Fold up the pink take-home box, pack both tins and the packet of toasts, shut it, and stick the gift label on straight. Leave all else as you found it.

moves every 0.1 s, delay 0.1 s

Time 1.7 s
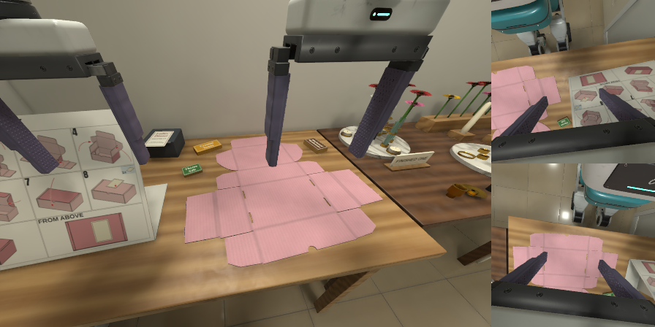C538 R524536303500600500401500485128e593483276 L438540305500600500401500485128e389486249

hold
R500498500 L500498500
R500492500e500492500 L500492500e500492500
R500484500e500483500 L500484500e500483500
R500478500e500478500 L500478500e500478500
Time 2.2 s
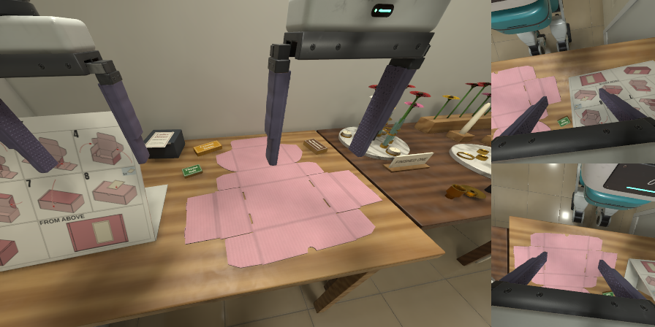C538 R524536303500600500401500485128e593484276 L438540305500600500401500485128e389487249

R500474500e499478500 L500474500e501478500
R500475500e499479500 L500475500e501479500
R500479500e500480500 L500479500e500480500
R500480500e500480500 L500480500e500480500
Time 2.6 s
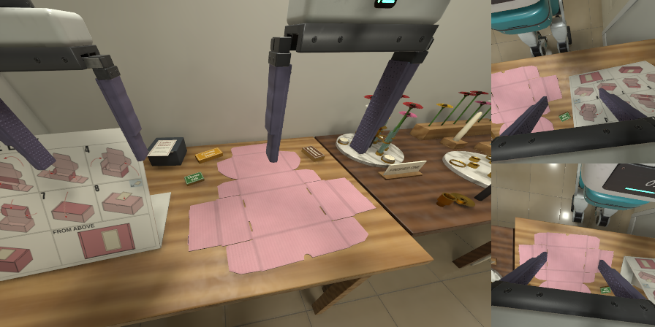C538 R524534303500600500401500485128e592484276 L438538305500600500401500485128e390487249

R500481500e500480500 L500481500e500480500
R500481500e500480500 L500480500e500480500
R500481500e500480500 L500480500e500480500
R500482500e501480500 L500483500e499480500
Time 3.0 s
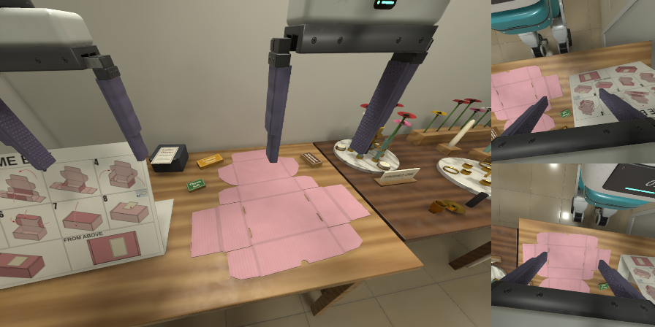C538 R524534303500600500401500485128e592484276 L438538305500600500401500485128e390487249

R500488500e502482501 L500488500e498483500
R500495500 L500495500
hold
hold
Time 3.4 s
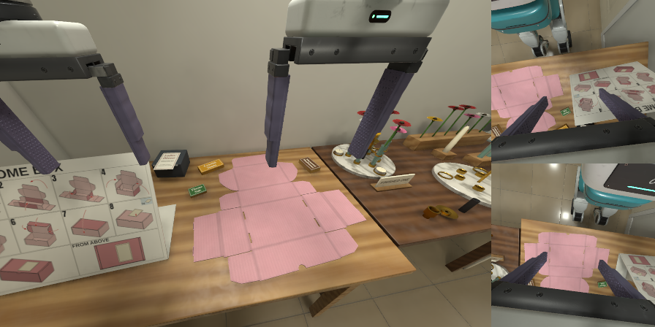C538 R524536303500600500401500485128e593483277 L438541305500600500401500485128e389486249

hold
hold
B500500498
R500500500 B500500489
B500500477
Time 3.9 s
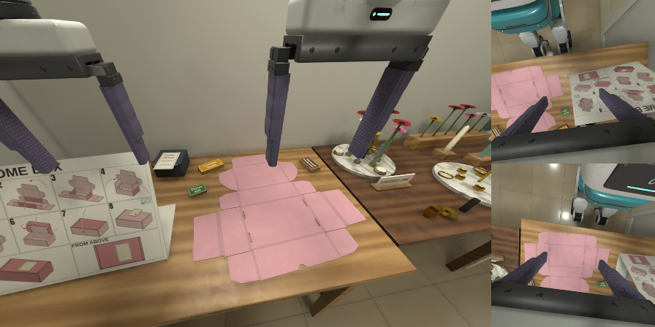C538 R524536303500600500401500485128e593483276 L438540305500600500401500485128e389486249

B500500471
R501500500 B500500479
hold
hold
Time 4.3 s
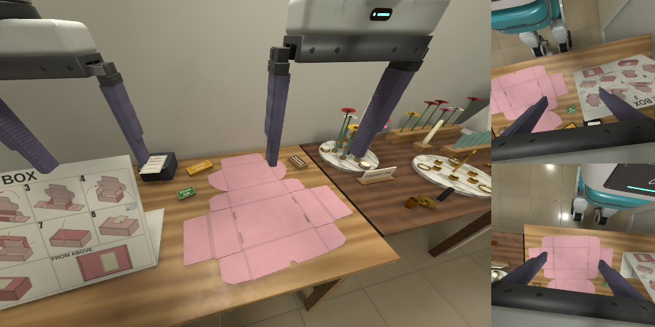C538 R524536303499600500401499485128e593483276 L438540305500600500401500485128e389486249

hold
hold
R500500500
hold
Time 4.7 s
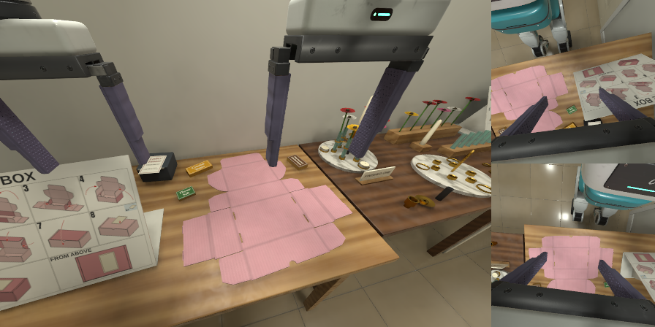C538 R524536303500600500401500485128e593483276 L438540305500600500401500485128e389486249

hold
hold
R508511516502519501460 L505510509502480500460
R516523532503538502460e512506498 L509520518504459500460e510493504
R520528540503545503460e512507497 L512525522504452500460e514491505
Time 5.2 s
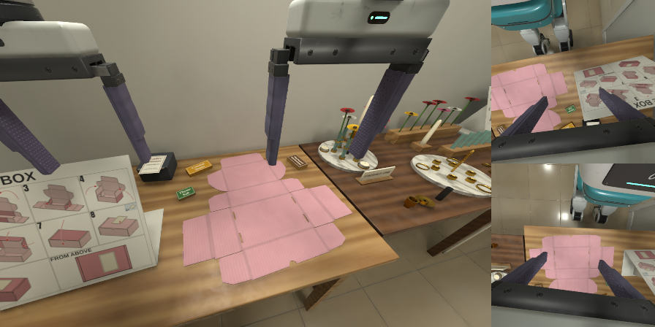C538 R525538306499600501400499496128e594484277 L439542307500600501404501474128e390486250

R520527540504545504500e510508500 L512524521505452499500
R518527538504544504460e513515506 L510525520506452498460e509500511
R518529538504544505460e512517509 L510526521506452497460e509502513
R519532539504545506460e512521510 L511529522506452496460e509504516
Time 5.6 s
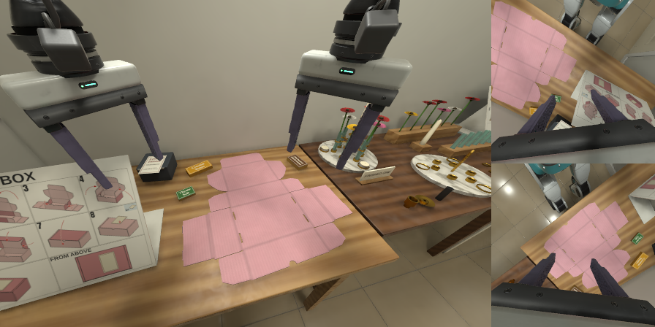C538 R533550323497600507420493560088e599488277 L443553316498600508445505416088e396483254

R519533539503545506460e511520510 L512530521506452496460e511504516
R519534538503544507460e510523511 L512532521507452495460e509507518
R518536538503544508460e510526512 L510534521507452494465e510508518
R518538538503544509460e509526511 L510536521507452493500e509512520
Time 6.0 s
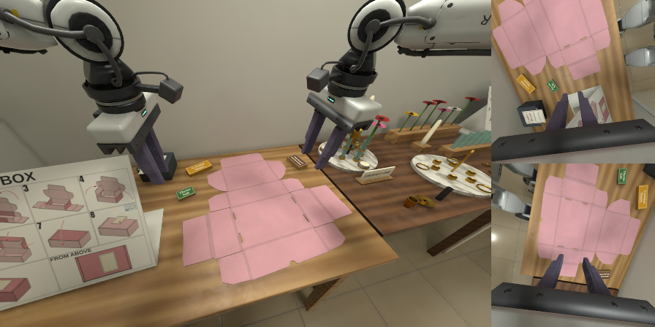C538 R542565339495599514476485596039e603497282 L448566325496599514515515402015e401485261

R518540538502543509500e507526511 L511537521507453492500e508517522
R518541537502543510500e505527512 L511538521508453491500e510517523
R518542537502543510500 L511540521508452491500e512519523
R518542537502541511500e501525511 L511541520508453490500e510525524
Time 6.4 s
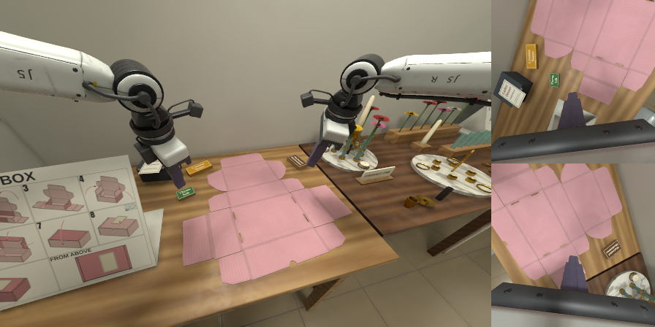C538 R550582356493598520541484590000e606509287 L453582334494598521576518438000e406492271

R517543536502540512500e500527512 L510543520508453489500e511526523
R516543535501540512500 L510543521509453489500e513528523
R515540533501538511500 L510540520508456490500e510534522
R509525521502523507500 L506525512505473493500e504525514
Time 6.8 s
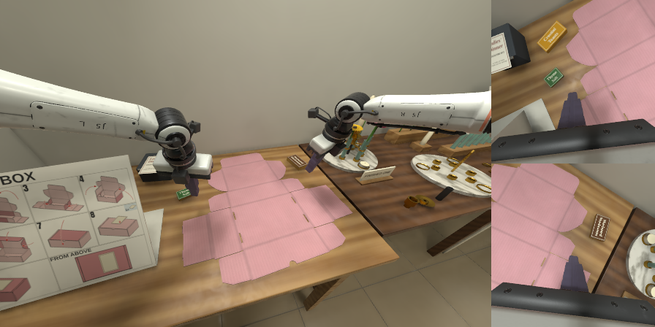C538 R558601371491596526587495548000e605520293 L458601343492596527600507505000e411503281

R503508507502508502500 L502509504503490497500
R500498500501501500500
R499498500
hold
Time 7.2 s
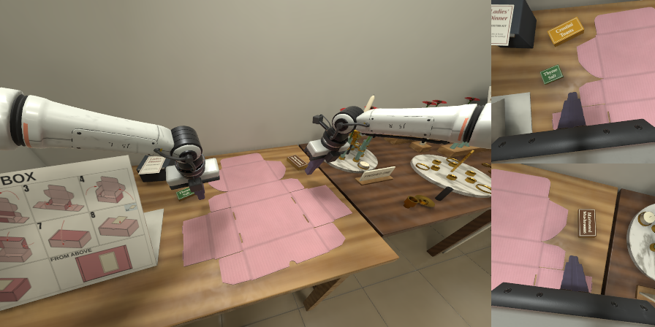C538 R561608376491595530596500529000e604523295 L460608346491595530596500529000e413510285

hold
hold
R499499500
hold
hold
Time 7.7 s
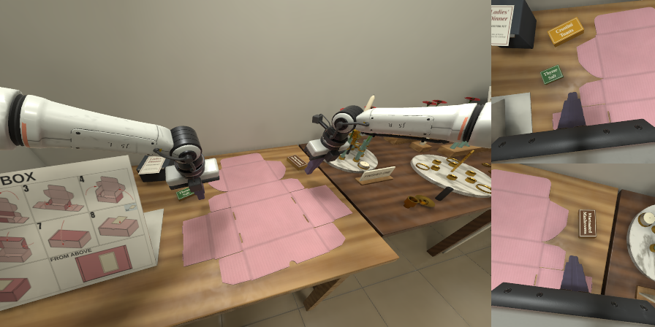C538 R561608376491595530596500529000e604523295 L460608346491595530596500529000e412510285

hold
R498517499 L501517500
R497533498 L502533500
R498533498 L502533500e502522508
R498521499 L502521500e498521506
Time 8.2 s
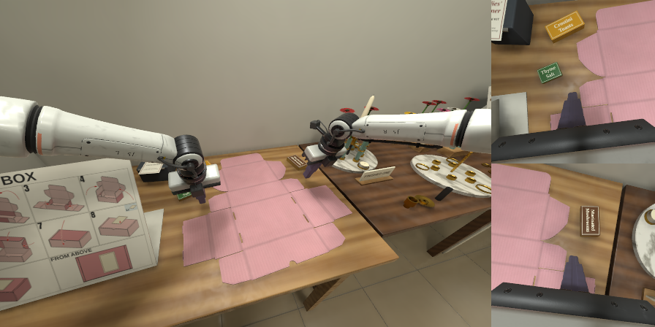C538 R560615376491595529596500529000e603525296 L460615346491595530596500529000e414513287

R495510498e500510502 L505510501e500514504
R492503498e501510501 L508503502
R493501498e500503500 L509502503
R495500499 L508502502
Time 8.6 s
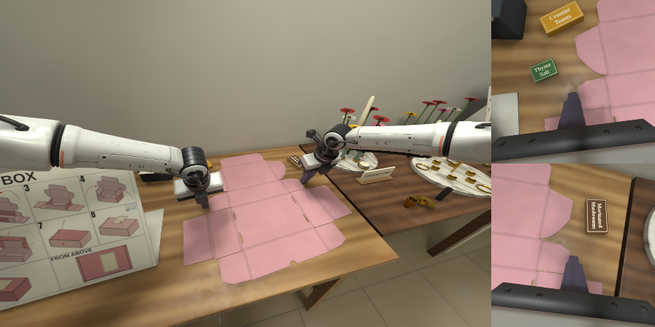C538 R558620375492595530596500529000e603530297 L461620346490595530596501529000e414519289

L506501502
hold
R496498499
R496496499
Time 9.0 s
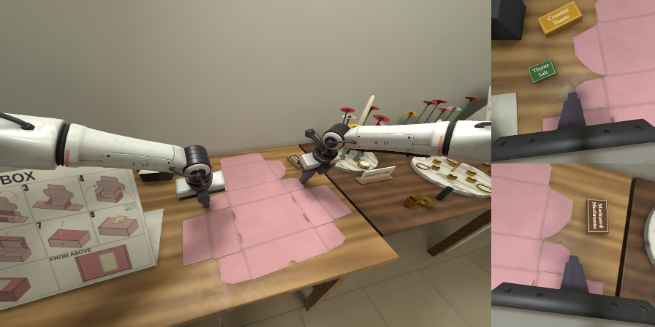C538 R557620375492595530596499529000e602529297 L462620347490595529596501529000e415519289

R495492499
R495488499
R493485498499499504500
R491484498498498508500
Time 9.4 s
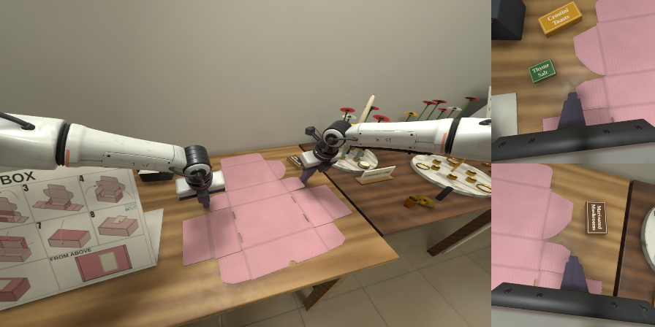C538 R557617375493595530596498529000e603527297 L462620347490595529596501529000e415519289

R489485497496496512500
R487487497495494516500
R484492496494494518500
R481496495494494517500
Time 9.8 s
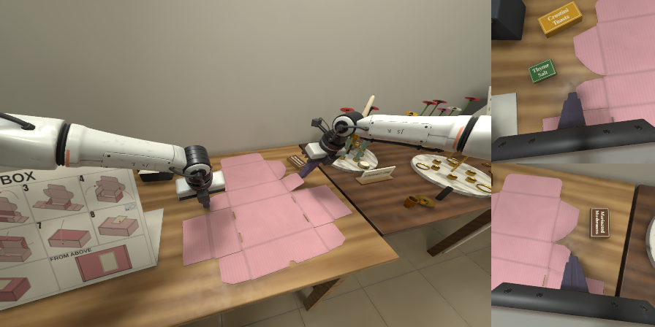C538 R554610374477594525593514533000e606529294 L462620347490595529596501529000e415519289

R476499493496495514500
R472503491497496509500
R472504492499498504500
R474499493
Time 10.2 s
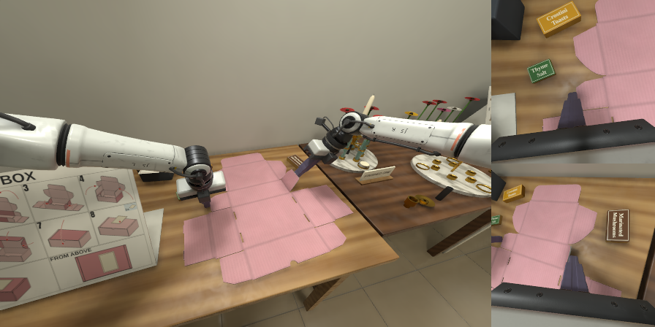C538 R546609372457589517586534538000e606533294 L463620347490595530596501529000e415519289

R475501493
R475504493
R476511493
R479516493e492502506
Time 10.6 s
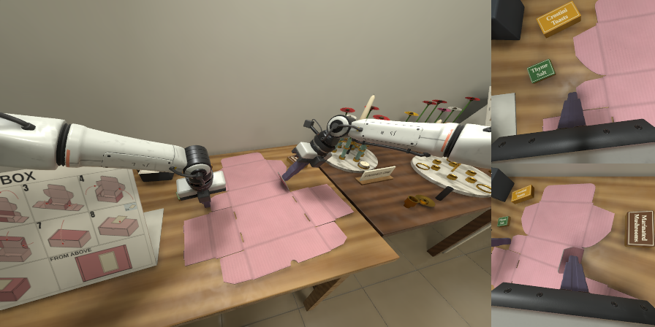C538 R535609369457588517586535538000e604533296 L463620347490595530596501529000e415519289

R485518495e493502505
R490517497
R495515499
R498511499 L503501501
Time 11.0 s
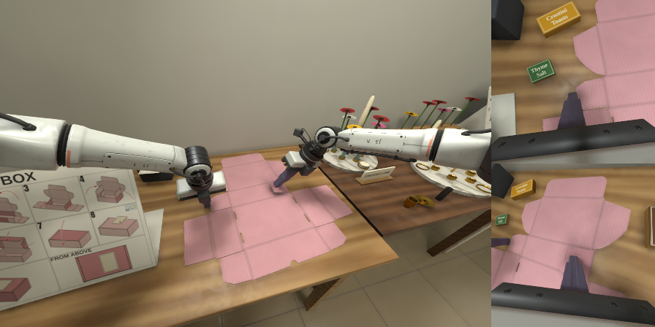C538 R528617367456588517586535538000e601534299 L463620347491595530596500529000e415519289

R499511500 L505501501
R499514500 L506501502
L507501502
R499514500
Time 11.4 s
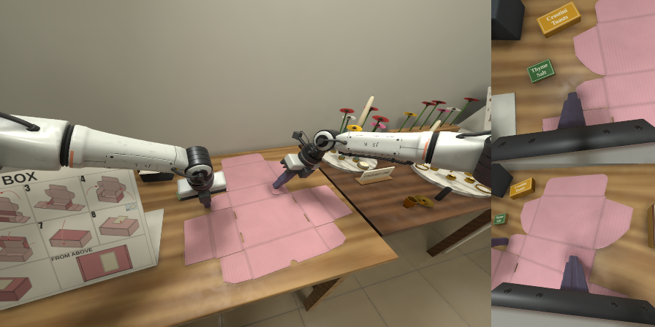C538 R527618367456588517586535538000e601536300 L463620347490595530596501529000e416520290

hold
hold
L506499502
L506497502
L507492502
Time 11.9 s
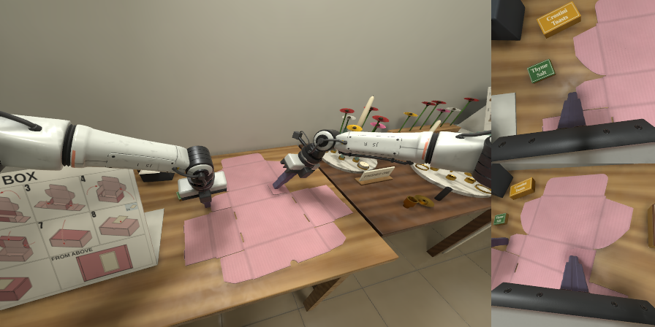C538 R527618367456588517586535538000e601536300 L463620347489595530596501529000e417520290

L508489502
L510486503501502495500
L511485504502503492500
L513485504503504487500
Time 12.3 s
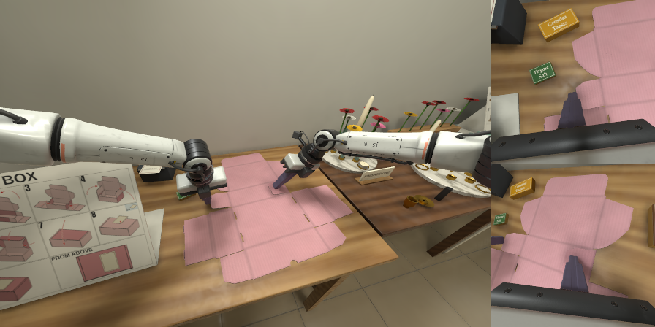C538 R527618367456588517585535538000e601536300 L464615348492595531596499528000e415518289

L515487505504506484500
L517492506505507482500
L520496507505506482500
L524499508504505486500
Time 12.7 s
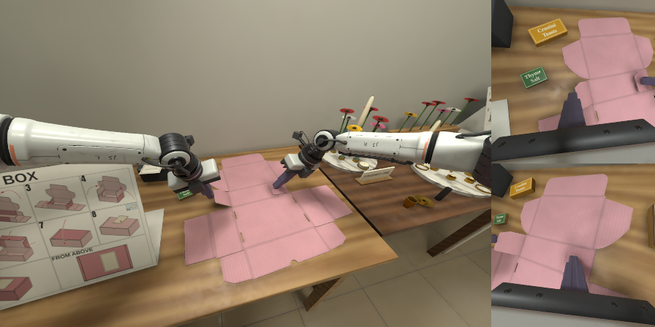C538 R528618367456588517586535538000e601536300 L468609349515592536595476521000e404518285

L529503509503504490500
L528504510501502495500
L525500510e519501510
L525503509
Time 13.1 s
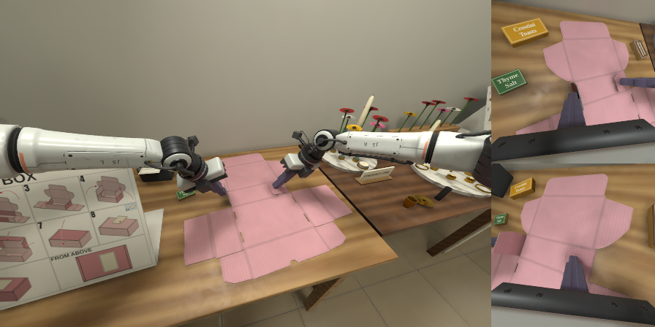C538 R527618367456588517585535538000e601536300 L479609352527588538592465516000e403522285

L525506509
L524511509
L521516508
L515519506
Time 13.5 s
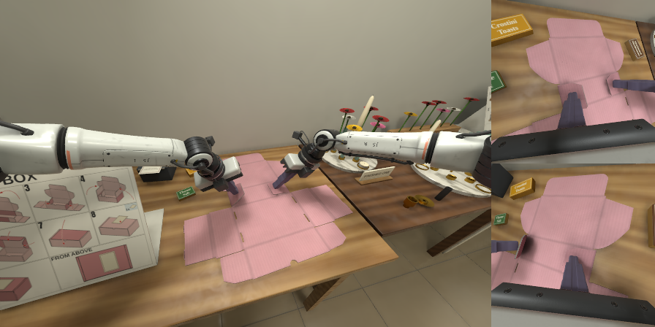C538 R527618367456588517585535538000e601536299 L490612355527588538592465516000e413524290

L509518505
L505515503
R500511500 L501510502
R504492501 L496494500
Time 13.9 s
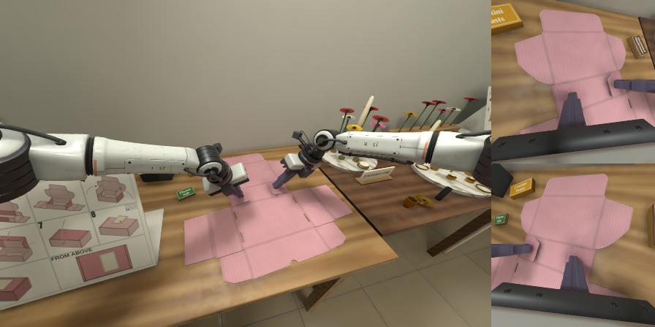C538 R527618367456588517585535538000e601536300 L493618356527588538592464516000e418529292

R509470502 L492478499
R517452504 L488466497
R522450499 L488464494e485477490
R521463485498500500500 L485468491
